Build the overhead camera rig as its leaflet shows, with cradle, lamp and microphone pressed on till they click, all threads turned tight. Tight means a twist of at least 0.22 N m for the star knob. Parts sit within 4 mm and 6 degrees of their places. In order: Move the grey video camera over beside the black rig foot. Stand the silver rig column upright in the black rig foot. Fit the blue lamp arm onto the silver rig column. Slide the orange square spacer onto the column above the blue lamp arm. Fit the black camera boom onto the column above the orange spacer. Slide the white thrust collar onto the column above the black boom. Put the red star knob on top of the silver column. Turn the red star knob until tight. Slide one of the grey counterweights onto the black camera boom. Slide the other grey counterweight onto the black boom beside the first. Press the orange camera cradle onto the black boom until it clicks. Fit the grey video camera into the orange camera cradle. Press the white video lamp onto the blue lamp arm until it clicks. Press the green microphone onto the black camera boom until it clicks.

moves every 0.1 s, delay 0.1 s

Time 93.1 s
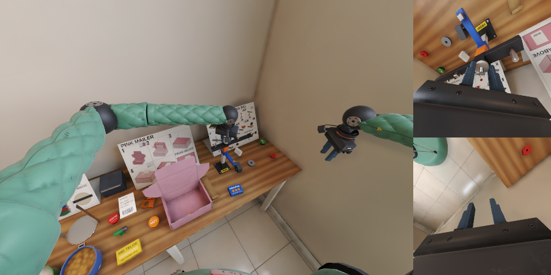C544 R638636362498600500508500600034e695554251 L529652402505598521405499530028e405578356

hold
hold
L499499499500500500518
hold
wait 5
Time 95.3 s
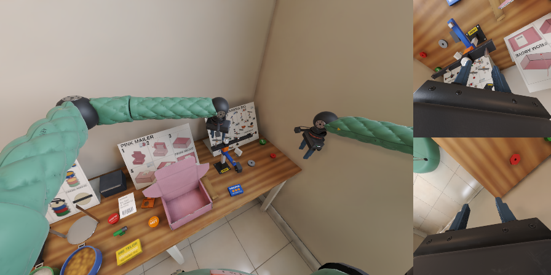C544 R632658384498600499512501599058e689563277 L517641398504598518405499530046e392571353

R486542545501502499500e472523558 L439493481495500501500
R486541546501503499500e469528555 L439499481495500502500
R487542543501503500500e467530551 L440507481494500502500
R489541541501502500500 L441512482494500501500
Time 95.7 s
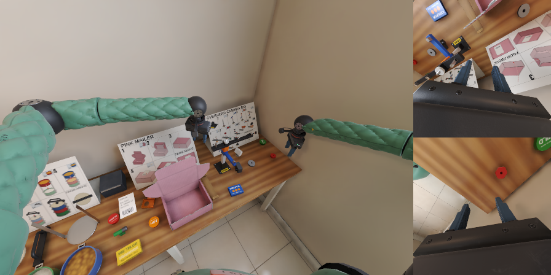C544 R626679406499600499516501599058e680573298 L489639389503599510405499530046e371569343

R490537536501502499500 L445515483495500501500e463504473
R491533530501502499500 L451516484495500502500e470502477
R494525521 L461513487496500501500
R496517513 L471509490497500501500
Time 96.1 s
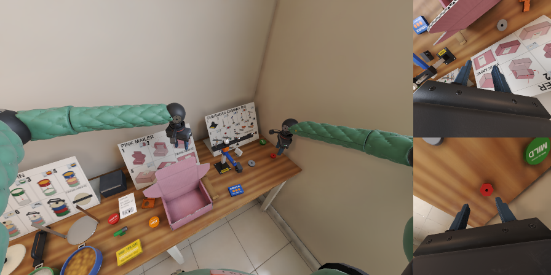C544 R623695421500600499519501598058e668583314 L467645382501600503405500530046e354569330

R499509505 L482505493
R499504501 L491502496
R500500500 L496500498
L498499499
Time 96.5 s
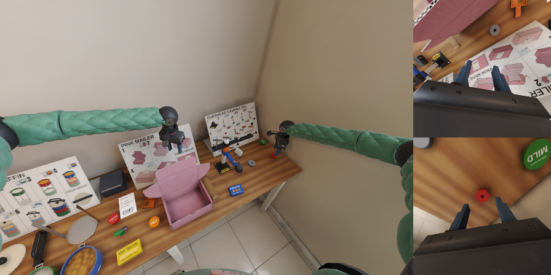C544 R622700424500600500519500598058e664587317 L461648380500600501405500530046e349571325

hold
R499498499500501500500
hold
hold
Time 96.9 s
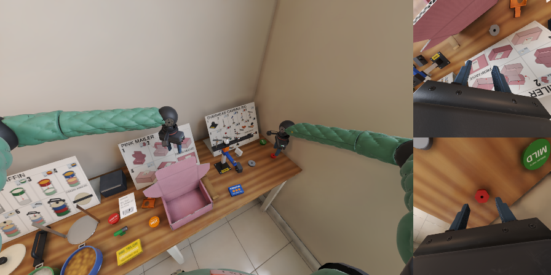C544 R622700424500600500520500598058e664587318 L461648380500600501405500530046e348571325

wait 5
R499499499
R499501499
R499505499500499500500
R499509499
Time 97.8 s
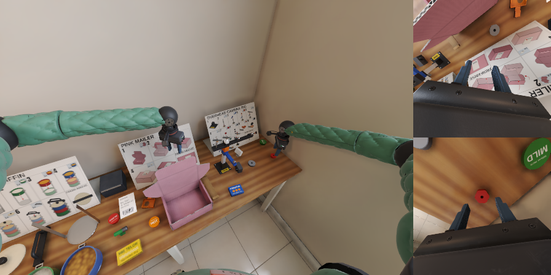C544 R622701424500600500520500598058e664587318 L461648380500600501405500530046e348571325

R499514498
R499518498
R499518499
R500515499
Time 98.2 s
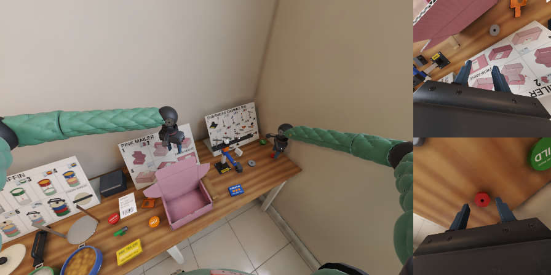C544 R622707424500600500519500598058e662590319 L461648380500600501405500530046e348571325

R500510499
R499506498
R498502499
R499500499
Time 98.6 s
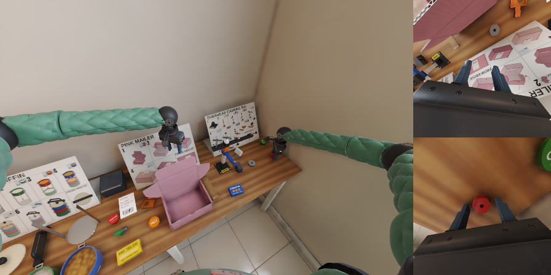C544 R622713424500600500519500598058e660593320 L461648380500600501405500530046e348570325

hold
R499498499500499499460
R499498499500499499460
R499498499501500500460
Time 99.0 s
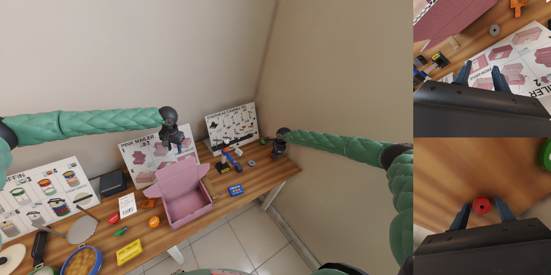C544 R622714424500600500518500598058e659594320 L461648380500600501405500530046e348570325

R500498499501500500460
R499498499500500500490
R499498499500500500490
R499498499500500500490
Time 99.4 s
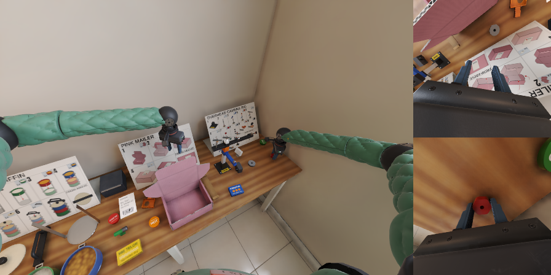C544 R622714424500600500518500598038e659594320 L461648380500600501405500530046e348571325

hold
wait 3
R499496499
R499494499
R498489498500499500500
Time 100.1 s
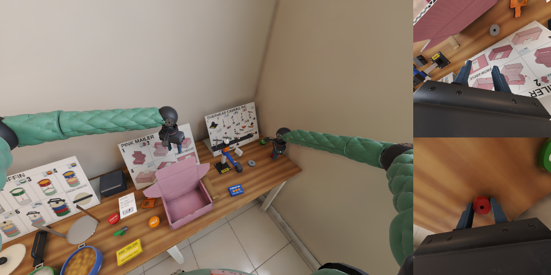C544 R622713424500600500518500598038e660593320 L461648380500600501405500530046e348571325

R495483498500496500500
R490473497500491500500
R485465496500486500500
R479456495500480500500
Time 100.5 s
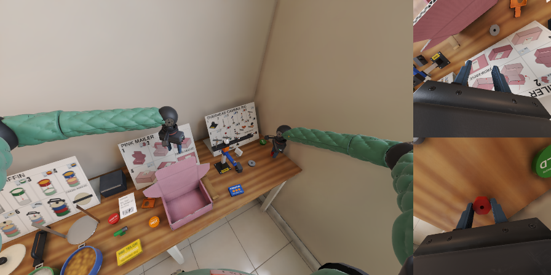C544 R620707423500600500511500599038e662590319 L461648380500600501405500530046e348570325

R473451494500474500500e501482506
R470448494500470500500e499480509
R467445493499467500500
R465445493499467500500
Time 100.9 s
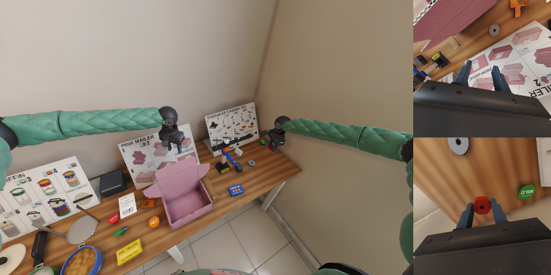C544 R609687421500600501474499597038e666581318 L461648380500600501405500530046e348571325

R465444493500466500500
R465443493500465500500
R465444492499466500500
R464448492499467500500e489483517
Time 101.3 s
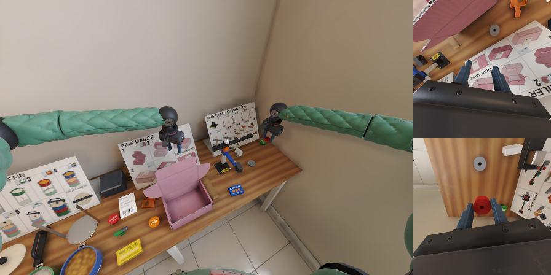C544 R594663419500600501430499571038e667572319 L461648380500600501405500530046e348571325

R461450492500466500500
R458459492500466500500
R453467490500466500500
R448479489500466500500
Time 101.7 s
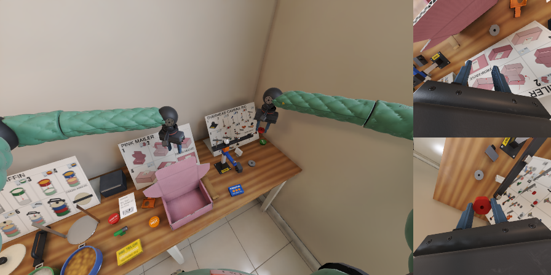C544 R581645416499600501406499534038e664565323 L461648380500600501405500530046e348571325

R443488489500466500500
R441497488500468500500e467503532
R443502488500469500500e466503531
R448504489500472500500e466505529
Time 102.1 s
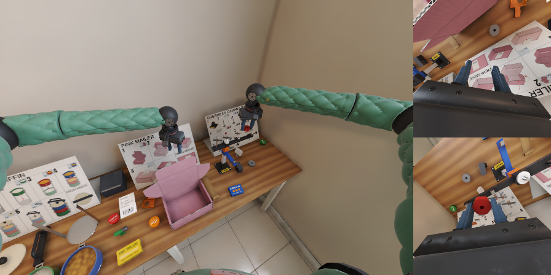C544 R554638411499600500403499477038e654564334 L461648380500600501405500530046e349571325

R455505490500476500500
R467505492500483501500
R478504494500489501500
R489502497500494500500
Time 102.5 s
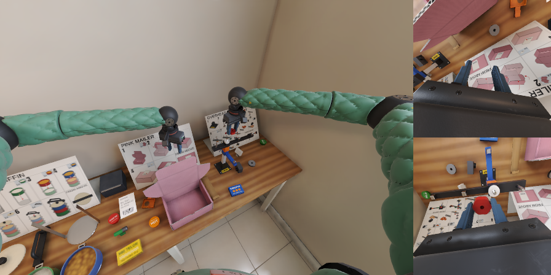C544 R536640407499600500417499444038e644565343 L461648380500600501405500530046e349570325

R496501498500497500500
R499500499
hold
hold
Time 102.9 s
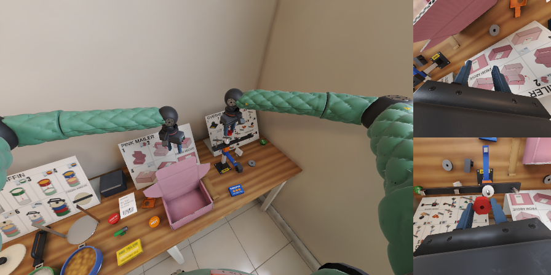C544 R532642407499600500421499439038e642566344 L461648380500600501405500530046e349570325

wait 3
R501498498
hold
hold
R500499499
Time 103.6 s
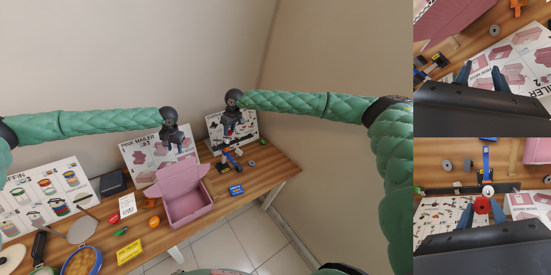C544 R533642407499600500421499439038e642566344 L461648380500600501405500530046e349570325

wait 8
R499499497
R498499495
R496501491
R495502488
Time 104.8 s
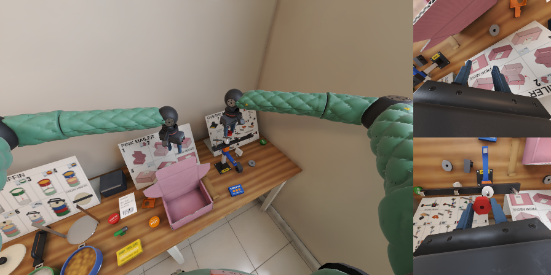C544 R532642406499600500421499439038e642566344 L461648380500600501405500530046e349570325

R496503489
R497503492499500499500
R498504495
R499504498500500500500
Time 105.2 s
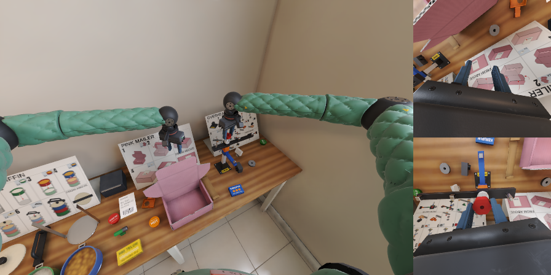C544 R531644402499600499421499439038e642567344 L461648380500600501405500530046e349570325

R500503499
R500502498
R500501498
hold
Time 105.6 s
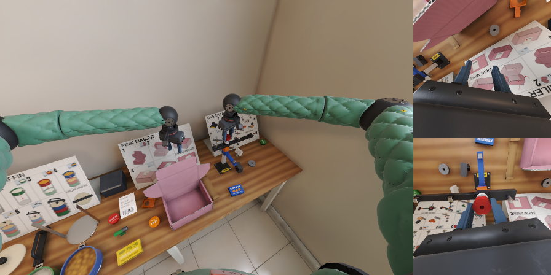C544 R530646402499600499421499439038e642568344 L461648380500600501405500530046e349570325

R500499499
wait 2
R500499499
R500500499
R500501498
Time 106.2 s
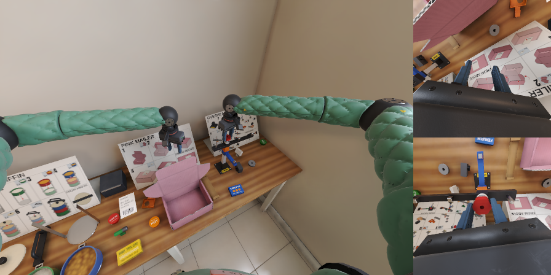C544 R531646402499600499421499439038e642569344 L461648380500600501405500530046e349570325

R500502498
R500502499
R500503499
hold
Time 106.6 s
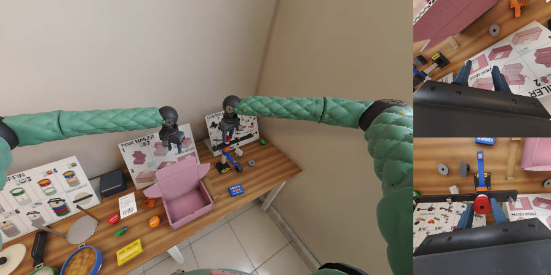C544 R531648402499600499421499439038e641569344 L461648380500600501405500530046e349570325

R500500499
hold
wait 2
R500500499500522500500
R500500499500545499500e496506502
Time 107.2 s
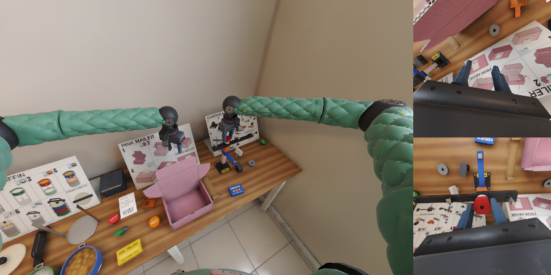C544 R531648402499600499418499442038e641570344 L461648380500600501405500530046e349570325

R500500499500554499500
R500500499500554499500
R501500499500554499500
R501500499500553499500e497508501
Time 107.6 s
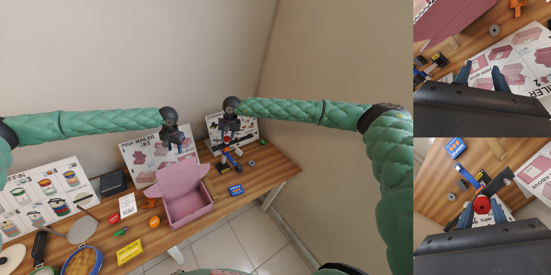C544 R530648402499600499402499517038e642572344 L461648380500600501405500530046e349571325

R501500498500555499500
R501500498499554499500
R500500498499554500500
R500500499499555500500e495509502
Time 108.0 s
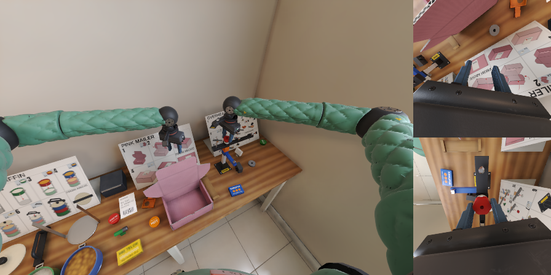C544 R530648402498600500445499583038e642575343 L461648380500600501405500530046e349571325

R501500499499554499500
R501500499499554499500
R500500498500554500500
R500500498500554500500
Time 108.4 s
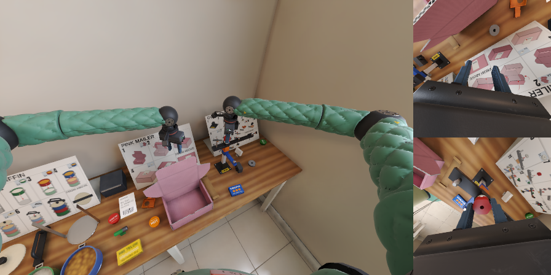C544 R531648402498600500522501597038e642578342 L461648380500600501405500530046e349570325

R500500499500554500500e494509502
R500500499500555499500
R500500499500555499500
R500500499500553499500
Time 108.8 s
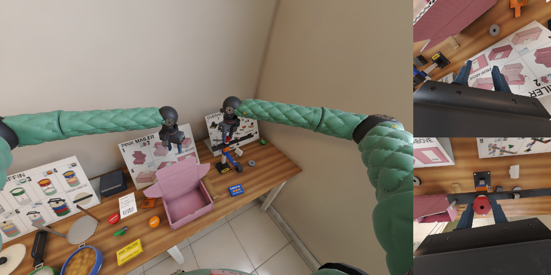C544 R530648402498600500587501550038e642581341 L461648380500600501405500530046e349570325

R501500499500553499500
R501500499500555499500e493510502
R501500499500555499500
R501500499499555499500
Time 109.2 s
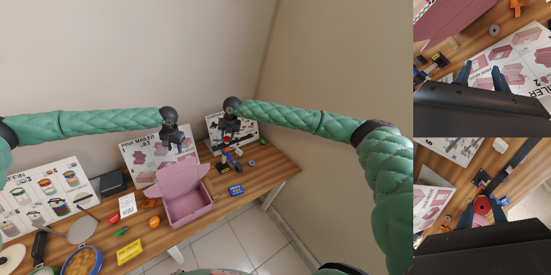C544 R530648402498600500596502472038e642586340 L461648380500600501405500530046e349571325

R501500499499556499500
R501500499499556498500e491511503
R500500499499555498500
R500500499499556499500
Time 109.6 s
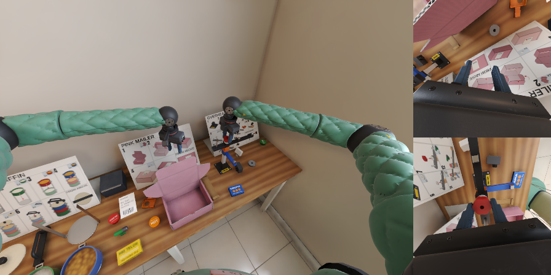C544 R530648402499600501544501410038e641590339 L461648380500600501405500530046e349570325

R500500499499554499500
R501500499499533499500
hold
hold
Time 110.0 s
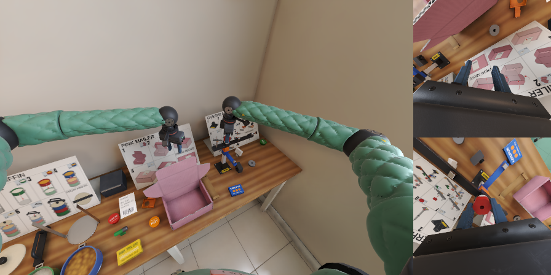C544 R530648402500600500484500401038e640595338 L461648380500600501405500530046e349570325

hold
R500500498500500500513
hold
hold
hold
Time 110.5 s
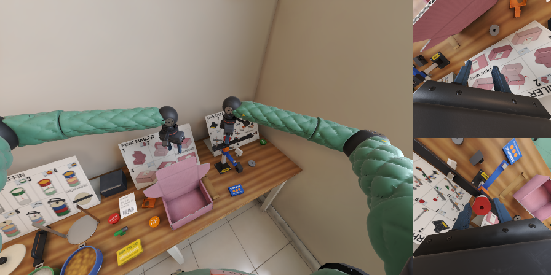C544 R530649402499600500484500401051e640595338 L461648380500600501405500530046e349570325

R500498499500488500500e495496505
R500498499500466500500
R500498499501450500500
R500498499501445500500
